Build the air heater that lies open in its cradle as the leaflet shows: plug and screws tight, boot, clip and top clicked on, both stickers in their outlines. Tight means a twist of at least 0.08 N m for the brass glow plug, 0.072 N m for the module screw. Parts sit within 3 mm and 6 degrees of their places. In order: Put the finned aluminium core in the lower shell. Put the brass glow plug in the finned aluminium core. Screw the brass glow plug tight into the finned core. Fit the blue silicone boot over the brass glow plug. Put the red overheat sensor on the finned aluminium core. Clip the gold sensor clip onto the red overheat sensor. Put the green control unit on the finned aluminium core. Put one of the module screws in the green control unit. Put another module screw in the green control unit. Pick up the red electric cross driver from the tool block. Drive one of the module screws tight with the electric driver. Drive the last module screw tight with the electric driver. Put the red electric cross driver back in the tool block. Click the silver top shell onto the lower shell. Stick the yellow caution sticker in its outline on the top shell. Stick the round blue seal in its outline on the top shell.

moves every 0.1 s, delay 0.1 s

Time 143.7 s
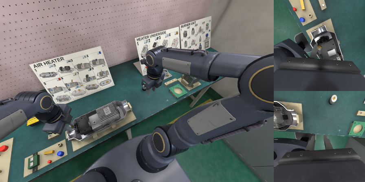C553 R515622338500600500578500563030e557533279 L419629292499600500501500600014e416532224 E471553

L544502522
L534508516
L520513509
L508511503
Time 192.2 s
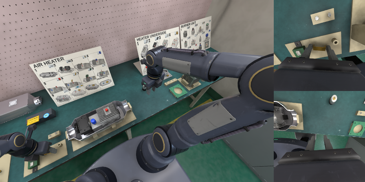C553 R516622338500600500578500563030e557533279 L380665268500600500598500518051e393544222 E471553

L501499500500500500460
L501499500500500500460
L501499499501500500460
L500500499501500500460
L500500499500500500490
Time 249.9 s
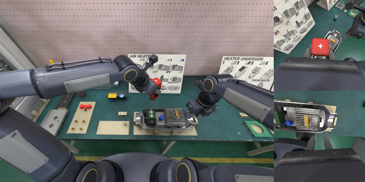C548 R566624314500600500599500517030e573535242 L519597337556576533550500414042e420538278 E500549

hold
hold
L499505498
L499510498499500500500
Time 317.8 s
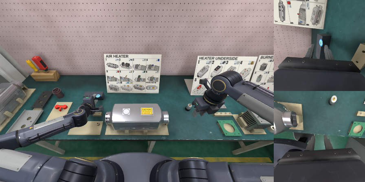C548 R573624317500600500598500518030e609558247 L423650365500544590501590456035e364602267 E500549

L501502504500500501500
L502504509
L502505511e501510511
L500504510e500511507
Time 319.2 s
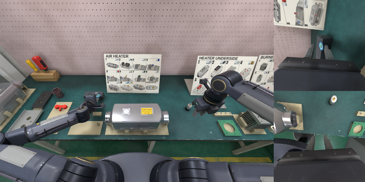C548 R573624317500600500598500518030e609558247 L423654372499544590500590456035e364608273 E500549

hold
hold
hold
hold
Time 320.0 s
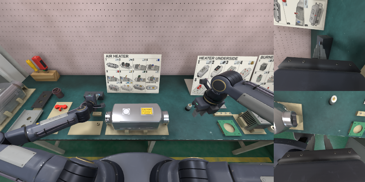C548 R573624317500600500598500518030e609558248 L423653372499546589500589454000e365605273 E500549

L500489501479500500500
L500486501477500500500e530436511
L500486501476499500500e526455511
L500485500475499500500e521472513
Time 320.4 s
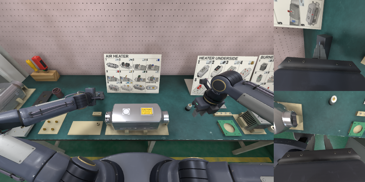C548 R573624317500600500598500518030e609558247 L423650373499569572500572431000e374579278 E500549

L501484498475500499500e516486516
L505480491477501499500e512491513
L510475484482501499500e510491507
L516469476488500500500e510484496
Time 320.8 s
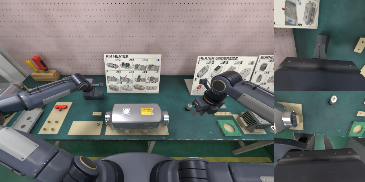C548 R573624317500600500598500518030e609558247 L423643373499589545500545411000e381571283 E500549

L521467469494500500500e510478486
L528468466
L534472465
L539480467501499500500
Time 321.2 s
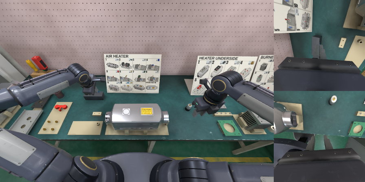C548 R573624316500600500598500518030e609558247 L432630362500594535500535406000e386562279 E500549

L543484468e517480492
L545486468502499500500e517483495
L544487469502500499500e517484497
L544489468502500499500e519484499
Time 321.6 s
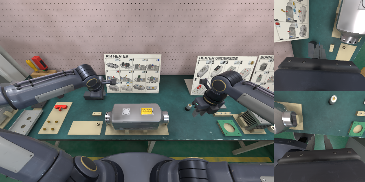C548 R573624317500600500598500518030e609558247 L449623349499593537501537407000e393553275 E500549

L544492468502500500500e520486504
L545496468502500500500e521490510
L544500469502500499500e521493516
L539503472
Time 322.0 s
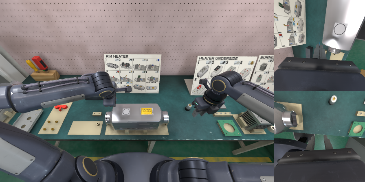C548 R573624317500600500598500518030e609558248 L467620336499591540501540409000e401547276 E500549

L532504476501500500500
L520502485501500500500
hold
L500500498
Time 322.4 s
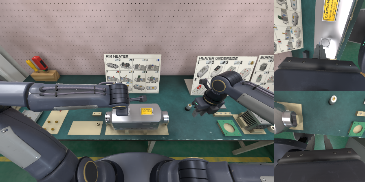C548 R573624317500600500598500518030e609558247 L480621327499591542501542409000e409545283 E500549

hold
hold
L499503499
L499507498500501499500
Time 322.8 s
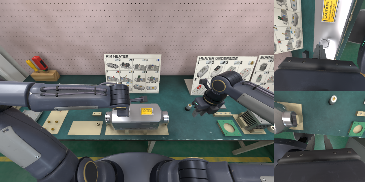C548 R573624317500600500598500518030e609558247 L481621327499591542501542409000e409546283 E500549

L498509497
L498507498
L499506499
L500505499
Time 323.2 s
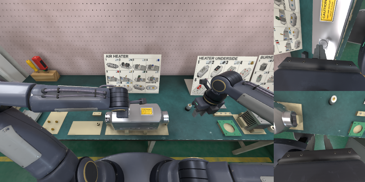C548 R573624317500600500598500518030e609558248 L480624327500591542501542409000e408546284 E500549

hold
hold
hold
hold
L499500499500500500514
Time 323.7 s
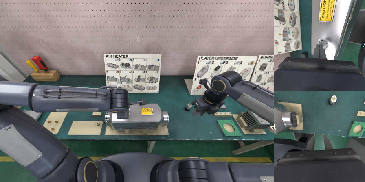C548 R573624317500600500598500518030e609558248 L480626326500591542501542409000e409546285 E500549

L499500499500500500507
hold
hold
L500500499499500500500
L500500499494500500500
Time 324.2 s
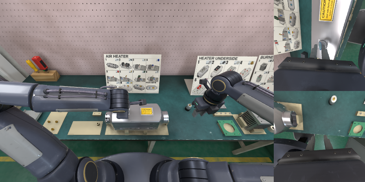C548 R573624317500600500598500518030e609558247 L480626326500591542501542409011e409546285 E500549

L500500498489500500500
L499501498486500500500e495513518
L499501498485500500500
L499501498484500500500
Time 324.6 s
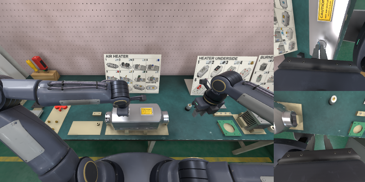C548 R573624317500600500598500518030e609558248 L480626326500596527501527404005e408549289 E500549

L499501497484500500500
L500501497485500500500
L500500497486500500508
L500500498491500500500
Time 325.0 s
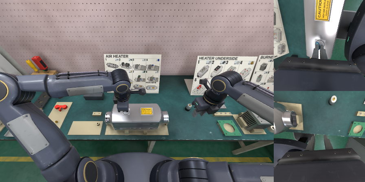C548 R573624317500600500598500518030e609558247 L480626325500600506501506400005e407555297 E500549

hold
hold
hold
L499499499
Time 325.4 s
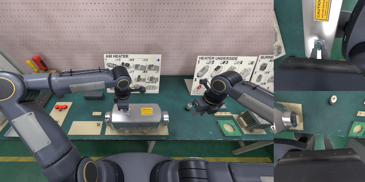C548 R573624317500600500598500518030e609558247 L481627325500600500501500400012e407557299 E500549

L499500499
L499502497
L499505496
L499507495
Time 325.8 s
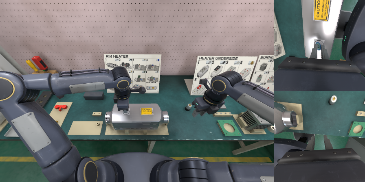C548 R573624317500600500598500518030e609558247 L480627325500600500501500400012e407557299 E500549

L500508495499500500500
L500507495497500500500
L500506496496500500500
L499507497496500500500
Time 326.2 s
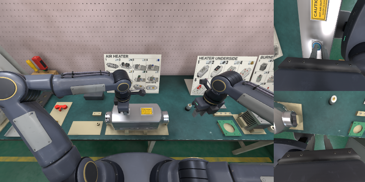C548 R573624317500600500598500518030e609558247 L480630323500600497501497400012e407557300 E500549

L499507498
hold
L499506498
hold
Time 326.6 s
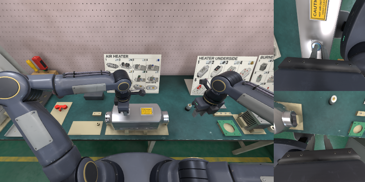C548 R573624317500600500598500518030e609558248 L480631323500600495501495400012e407558302 E500549

hold
hold
L497494498499499499518e496501498
L492484497499496499500e493496489
L476482496500486500500e485488471
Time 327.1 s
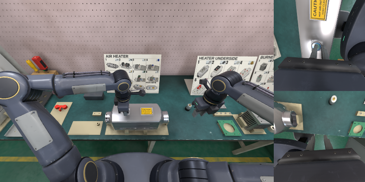C548 R573624317500600500598500518030e609558247 L480631323500600495501495400012e407558301 E500549

L460488494501475500500e478481453
L449495494501469500500e479478441
L446498494501467501500e487477435
L445498494501466501500e499476432
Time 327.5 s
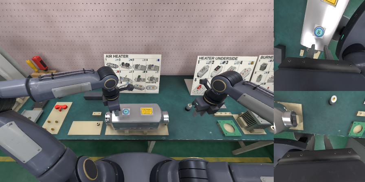C548 R573624317500600500598500518030e609558247 L466626321502600496531496405030e400552284 E500549

L445498493501466501500e522468429
L447498493500468501500e554460433
L450499493500470501500e577462448
L449498494501469502500
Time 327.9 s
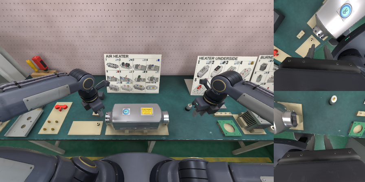C548 R573624317500600500598500518030e609558248 L445625319502600498571497429030e409539256 E500549

L447497495501468502500
L448497494501469501500
L453498494500472501500
L470499495500482501500
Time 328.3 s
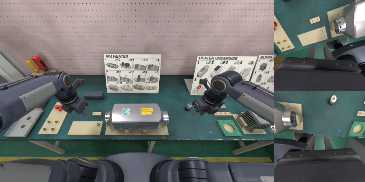C548 R573624317500600500598500518030e609558248 L423624317502600500594499467030e430531247 E500549

L486499498500491501500
hold
L500500499
hold
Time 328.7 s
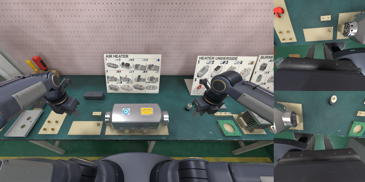C548 R573624317500600500598500518030e609558248 L416624316501600500599499484030e432531247 E500549

hold
hold
hold
hold
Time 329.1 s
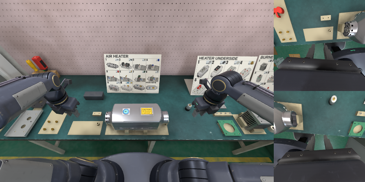C548 R573624317500600500598500518030e609558248 L416624316500600500599500483030e432531247 E500549

hold
hold
hold
hold
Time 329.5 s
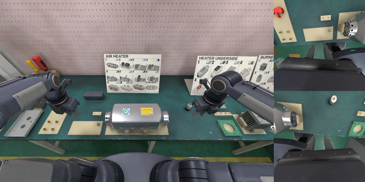C548 R573624317500600500598500518030e609558248 L416624316500600500599500483030e432531247 E500549

done
